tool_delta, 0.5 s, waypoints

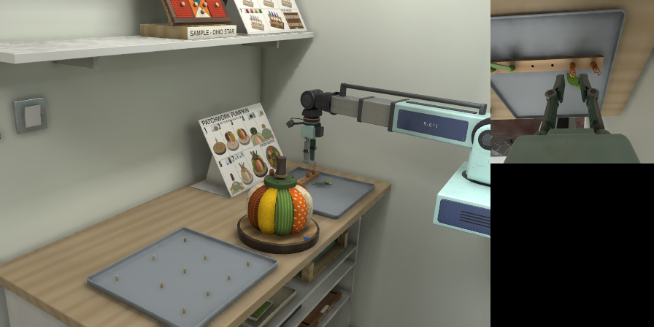R 261 556 1757, 1 100 0, 57 0 82, 27. Base. Camera 661, 1 32 95, 100 -2 0

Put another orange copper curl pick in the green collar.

R502502565500499500501 B500500500
